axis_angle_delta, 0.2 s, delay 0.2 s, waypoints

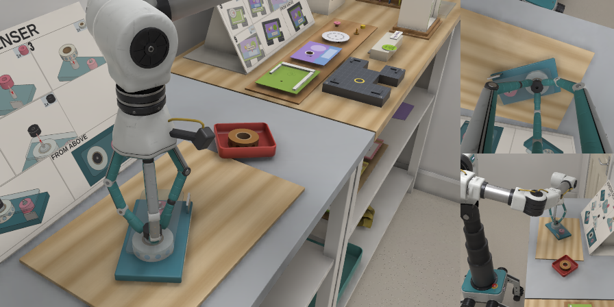R 501 116 60, 0 0 -100, 20 98 0, 22, tips 0 -18 199, 15 8 199, -15 9 199. Camera 73 537 592, 47 -68 -56, -81 -58 2

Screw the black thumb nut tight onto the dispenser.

position: 0.0 0.0 0.1; rotation: -0.01 0.00 1.00 28.1; gripper: 2.8; thumb: 0.0 -0.2 0.0; index: 0.3 0.1 0.0; middle: -0.3 0.1 0.0
